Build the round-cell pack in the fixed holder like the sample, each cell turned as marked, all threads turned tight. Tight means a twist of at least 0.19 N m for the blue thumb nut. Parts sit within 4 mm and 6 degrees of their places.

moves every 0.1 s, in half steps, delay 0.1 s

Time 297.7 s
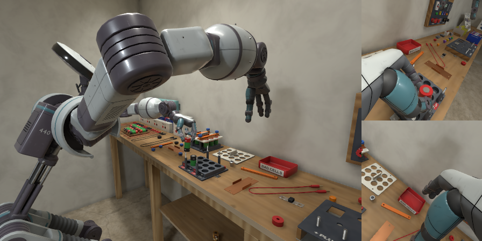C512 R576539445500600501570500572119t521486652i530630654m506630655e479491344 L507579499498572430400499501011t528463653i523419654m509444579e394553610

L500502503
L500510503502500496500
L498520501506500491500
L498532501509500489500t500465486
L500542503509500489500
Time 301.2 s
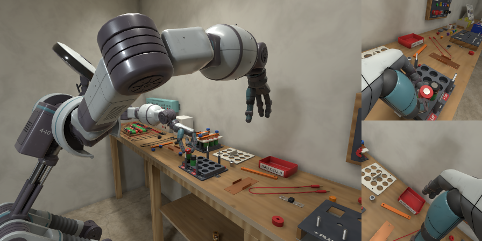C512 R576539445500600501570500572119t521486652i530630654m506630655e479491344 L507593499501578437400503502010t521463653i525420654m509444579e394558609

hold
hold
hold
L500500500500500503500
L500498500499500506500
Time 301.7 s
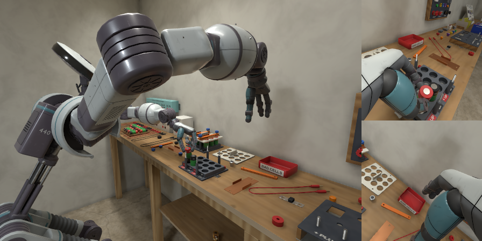C512 R576539445500600501570500572119t521486652i530630654m506630655e479491344 L507593499500578437400502502010t521463653i525420654m509444579e394557609

L503500500497500510500
L503500500495500514500
L502502499493500515500
L503500500495500514500t507465487e511490495
L501500502498500511500
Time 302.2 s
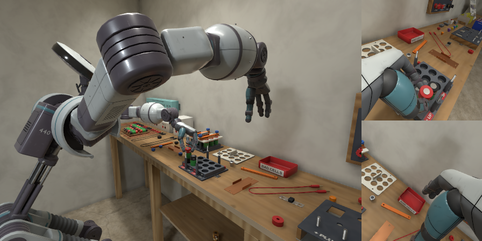C512 R576539445500600501570500572119t521486652i530630654m506630655e479491344 L508593499492575434400491502010t521463653i525420654m509444579e397556608

L500498500498500507500
L500500500498500504500
hold
L500500500
hold
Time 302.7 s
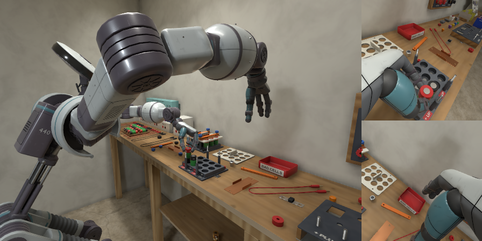C512 R576539445500600501570500572119t521486652i530630654m506630655e479491344 L508593499489574434401487502010t522463653i525419654m509444579e398555607

hold
hold
L500502500
L500506500
L500512500
L500518500
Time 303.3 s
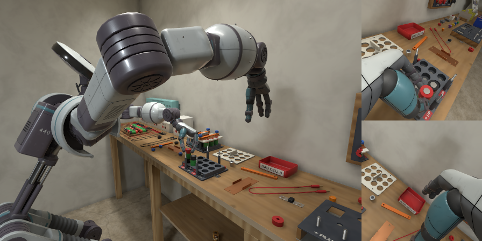C512 R576539445500600501570500572119t521486652i530630654m506630655e479491344 L508595499489574434401487502010t522463653i525419654m509444579e397556607

L500520500499500498500
L498520501
L498518501500500497500
L498512501500500497500
hold
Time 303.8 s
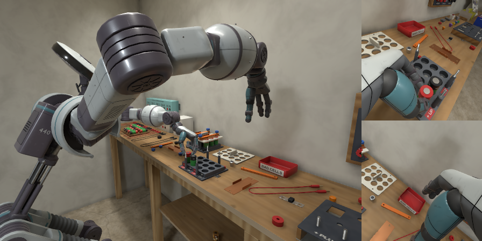C512 R576539445500600501570500572119t521486652i530630654m506630655e479491344 L507599499490574433401489502010t522463653i525419654m509444579e396560607

hold
hold
L500500500t503482495i502518495
Lt499500500i500501500
Lt500501500i500499500
hold
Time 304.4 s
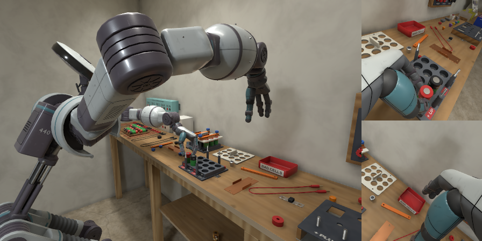C512 R576539445500600501570500572119t521486652i530630654m506630655e479491344 L507600499490574433401489502013t521465653i524418655m509444579e396560607

L500500500t501500500
Lt501500500i500500499
Lt501505500i500496500m500500501
Lt500508500i498493500m500501506
Lt500507500m500500507
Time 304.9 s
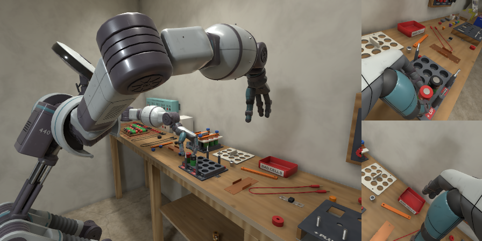C512 R576539445500600501570500572119t521486652i530630654m506630655e479491344 L507600499490574433401489502017t522468653i524415654m509445580e396560607

Lt500503500i498498500m500500507
L500496500i499501500m500500507
L500488500t500499500i500502500m500501506
L496478508m500500505e493482508
L485470521t500495500i500503500m500500502
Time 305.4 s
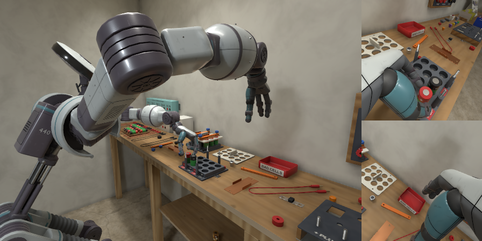C512 R576539445500600501570500572119t521486652i530630654m506630655e479491344 L507598499490574433401489502023t521472653i522412655m509446591e396560607

L468474544t500499500i500501500m500500501
L449484569t500496500i500504500e424500536
L436494589t500502500i500499500e402504542
L428498598i500499500e395502540
L426502599e387510536
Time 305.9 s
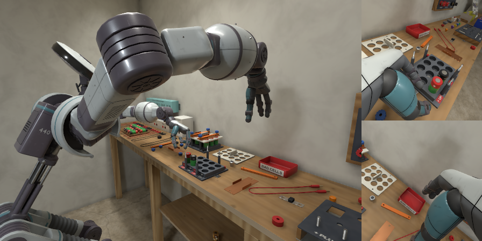C512 R576539445500600501570499572119t521486652i530630654m506630655e479491344 L495593516491574434401490502019t522470653i522414655m509446592e382557615

L427500600e387512528
L427502603e389508522
L426504602e389506517
L426502602e394504511
L426502602e399506504
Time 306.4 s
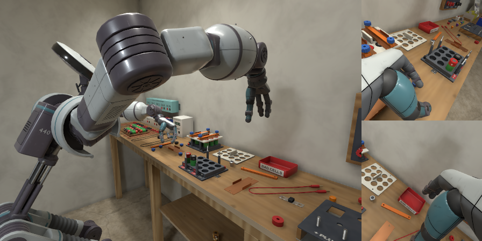C512 R576539445500600501570499572119t521486652i530630654m506630655e479491344 L473594545491574434401490502021t521471653i522413655m509446592e345559623

L427502600503504498500e401502500
L427502600508506494500e406496497
L427500600516510488500e408492493
L426500599527516483500e409488490
L424500596533520478500e411488486
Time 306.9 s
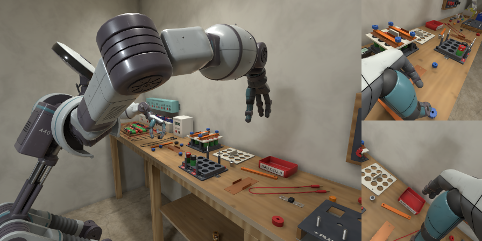C512 R576539445500600501570499572119t521486652i530630654m506630655e479491344 L453594573494582444400498508021t521471653i522413655m509446592e319558621

L424500596535520477500e410490482
L424498596535520477500e412492478
L424500596535520477500e412488475
L424502596534520475500e414488471
L424502596535520474500e414486467
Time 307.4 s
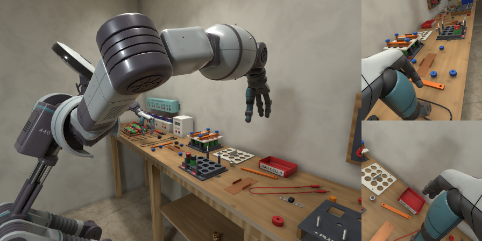C512 R576539445500600501570499572119t521486652i530630654m506630655e479491344 L433595600508596473405515528021t521471653i522413655m509446592e294555615

L423504594537520476500e417484464
L423504594535520477500e424484464
L423506594535520477500e427484462
L422506597537520476500e434484461
L421508595537520476500e440480462
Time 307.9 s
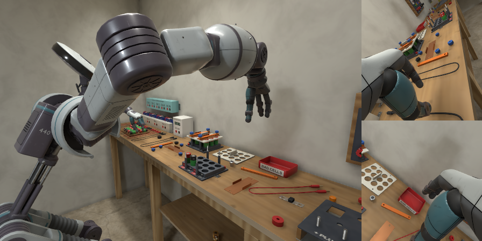C512 R576539445500600501570499572119t521486652i530630654m506630655e479491344 L415596624526597500416523549021t521471653i522413655m509446592e277552607

L421508595537520476500
L421508595537520476500
L422510597535520477500
L423512598534520475500
L423512598534518475500
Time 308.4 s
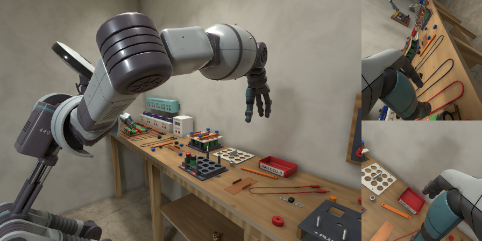C512 R576539445500600501570499572119t521486652i530630654m506630655e479491344 L394597651550584522433521571021t521471653i522413655m509446592e263547597

L423512598530514480500
L425512597522510486500
L429516596514506492500
L434520593
L447520576
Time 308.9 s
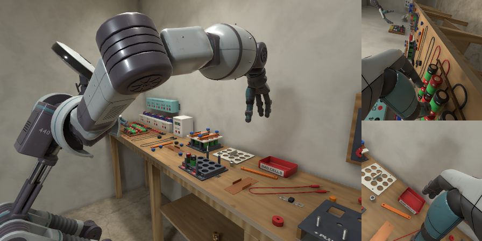C512 R576539445500600501570499572119t521486652i530630654m506630655e479491344 L373600680565570532444515581021t521471653i522413655m509446592e263548597

L463514554
L480508530e514504512
L493504510e505498504
L501500502501500502500e501496502
L502502499
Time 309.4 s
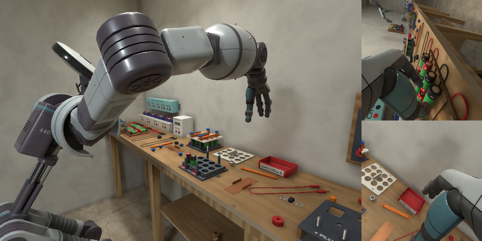C512 R576539445500600501570500572119t521486652i530630654m506630655e479490344 L367602687564570532444515581021t521471653i522413655m509446592e267550600

hold
hold
L499508498501500502500
L499516498
L497524500501500502500
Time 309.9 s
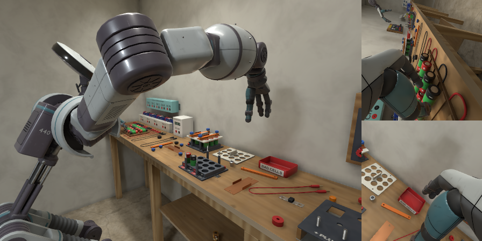C512 R576539445500600501570500572119t521486652i530630654m506630655e479491344 L367603687564570532444514581021t521471653i522413655m509446592e267550600

L498530501
L500526500501500502500
L500518500t500499500i500501500
Lt500495500i500499500
L500506500
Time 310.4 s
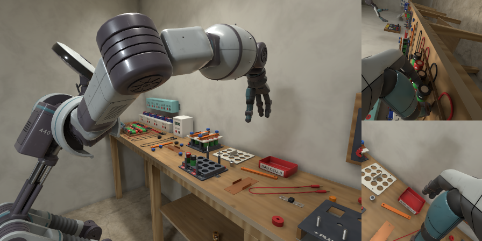C512 R576539445500600501570500572119t521486652i530630654m506630655e479491344 L367609687563570533444513582021t521471653i522412655m509446592e267551600

L500506500t500496500
Lt500501500
Lt500493499i501509499m500500499
Lt502480495i503522495m500500496
Lt504467489i506534489
Lt504463486i506536487m500500496
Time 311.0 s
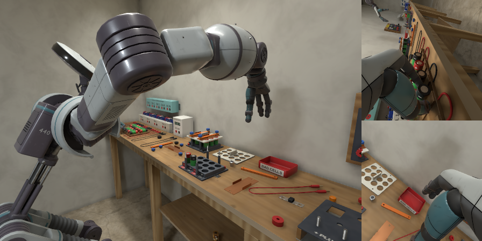C512 R576539445500600501570500572119t521486652i530630654m506630655e479491344 L367609687563570533443513581017t521467653i522413655m509446591e267551600

Lt504461485i506536487m500500496
Lt504460485m500500496
Lm500500496
Lm500500496
Lm500500496
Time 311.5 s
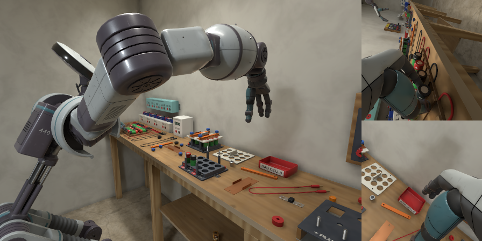C512 R576539445500600501570500572119t521486652i530630654m506630655e479491344 L367609687563570533443513581016t522467654i523415654m509446584e267551600

Lm500500496
Lm500499497
hold
Lm500499499
hold
L499502498
L500492497500502503500
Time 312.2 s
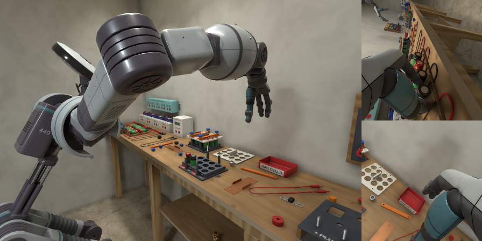C512 R576539445500600501570500572119t521486652i530630654m506630655e479491344 L367609687563570533443513581017t522467654i523415654m509444579e267551600

L507470490498502504500t503460484i506534488
L518444477495500506500t503466486
L534424458490500510500
L551418438488500514500
L563428424486500515500
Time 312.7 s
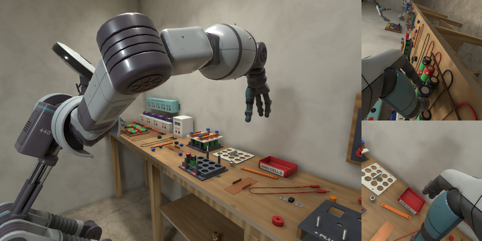C512 R576539445500600501570500572119t521486652i530630654m506630655e479491344 L372597680558576529442513581010t522462652i523417654m509444579e265548599

L571442414485500516500
L575456406485500516500
L577464402483500515500
L577468402483500515500e522502516
L578474400485500516500e531502522
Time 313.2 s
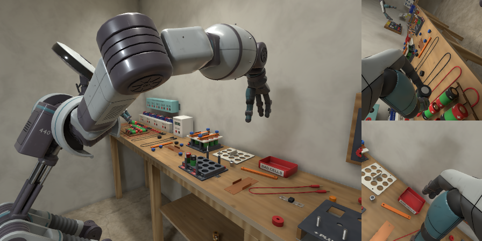C512 R576539445500600501570500572119t521486652i530630654m506630655e479491344 L389585658546586520440515578010t521461652i523417654m509444579e267548601

L580478399485500516500e535504524
L580482399483500515500e543506528
L578484400483500515500
L578486400483500515500
L580486399486498515500
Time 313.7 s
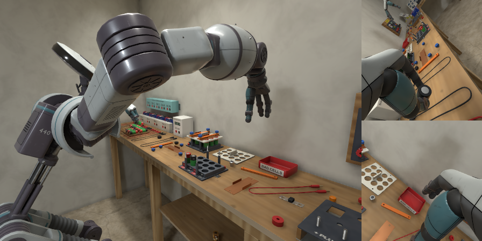C512 R576539445500600501570500572119t521486652i530630654m506630655e479491344 L412579628531595506436516575010t521461652i523417654m509444579e282550610

L580490399486498515500
L580492399483500515500e576506533
L580492399483500515500e586500533
L580492399486498515500e590502531
L580496399485498516500e597506528
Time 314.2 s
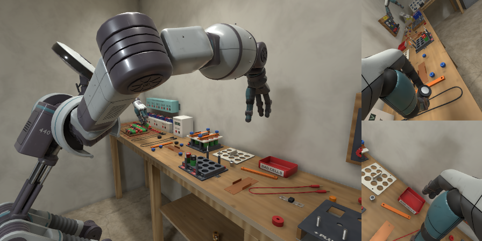C512 R576539445500600501570500572119t521486652i530630654m506630655e479491344 L431577603518598495433516573010t521461652i523417654m509444579e299551617

L579494398483500515500e604504523
L580496399485500513500e603502519
L580498399485498513500e609502514
L579498398485498516500e609504510
L577498399485498516500e614500503
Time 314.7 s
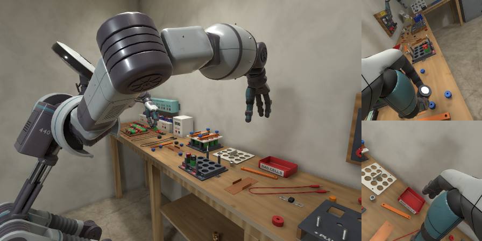C512 R576539445500600501570500572119t521486652i530630654m506630655e479490344 L452576575502598481430515569010t521461652i523417654m509444579e328551623

L580500399485498513500e612500497
L581502401485498513500e613502492
L580502399486498515500e615502485
L580502399486498515500e613506479
L580502399485498513500e613506472
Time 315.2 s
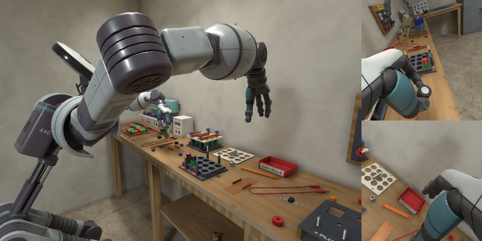C512 R576539445500600501570500572119t521486652i530630654m506630655e479490344 L475576544486593467426512566010t521461652i523417654m509444579e366552620

L578504400485498513500e611508466
L578504400485498513500t506468487i506534487e609508460
L580506399483498515500e607510454
L580506399483498515500e607512446
L580506399485498513500e601516441
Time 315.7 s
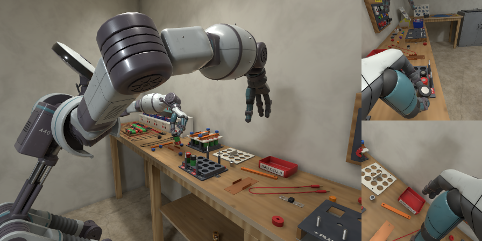C512 R576539445500600501570500572119t521486652i530630654m506630655e479491344 L493577519474586455424511564010t522461652i523417654m509444579e391553611

L580506399487498512500e599514435
L580506399490498510500e597508429
L580506399494498505500e592504425
L577504402e582502425
L572506405499498498500e576498424
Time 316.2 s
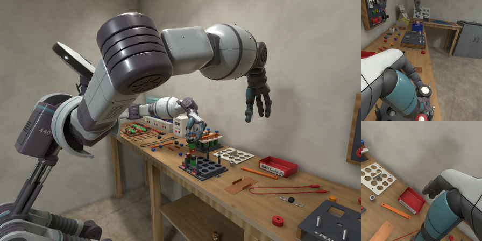C512 R576539445500600501570500572119t521486652i530630654m506630655e479491344 L517578488464577447423508563010t522461652i523417654m509444579e423555588

L561506421e562486435
L543504444e541474455
L526500471e521472477
L510500493e505488494
hold
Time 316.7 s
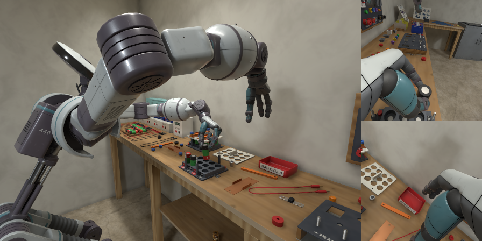C512 R576539445500600501570500572119t521486652i530630654m506630655e479491344 L528579472464577446423508563010t522461652i523417654m509444579e433551577

L501500504
L501500502
hold
L500500500
L500506500501498504500
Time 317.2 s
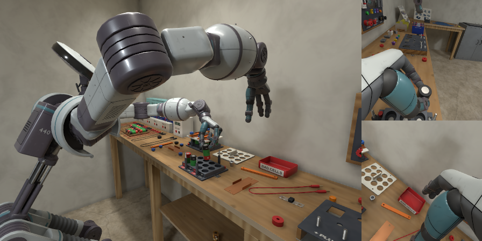C512 R576539445500600501570500572119t521486652i530630654m506630655e479490344 L529580472465577446422509562010t522461652i523417654m509444579e433551577

L500514500500498510500
L499526498499500513500
L500538497499500516500
L500546497499500513500e508520487
L499546498502500509500e504516492
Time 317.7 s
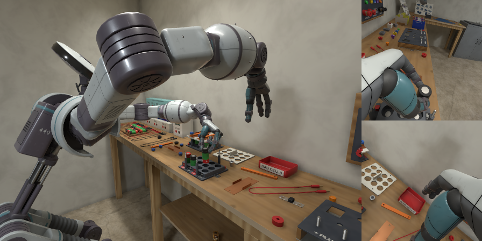C512 R576539445500600501570500572119t521486652i530630654m506630655e479490344 L528586472458573445421501562010t522461652i523417654m509444579e434555574

L497536500501500504500e502514496
L500522500
L500510500
hold
hold
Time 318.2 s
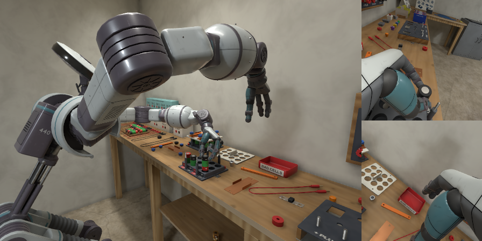C512 R576539445500600501570500572119t521486652i530630654m506630655e479491344 L528593472456571446421498562010t522461652i523417654m509444579e435557574

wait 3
L498500501
L498504501
L500512500
L500516500
L500520500
